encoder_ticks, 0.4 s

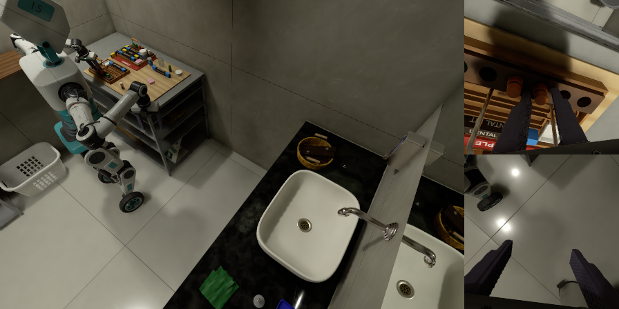R joints 75 105 -61 121 -79 100 -29, 278 -470 1033, 0 0 -100, 74 -67 0, 87. L joints 91 100 -107 128 -120 72 -105, 345 481 896, 26 22 -94, -65 76 0, 30. Torso joints 386. Base. Camera -34 -1420 2007, 42 43 -80, 73 -68 1
2902,3240,1350,3428,1149,3187,1715,87,3085,3189,836,3510,687,2870,853,30,386,0,0,2048

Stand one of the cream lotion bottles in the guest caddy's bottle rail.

2902,3240,1351,3427,1149,3188,1715,86,3139,3208,919,3530,773,2974,805,30,385,0,0,2048
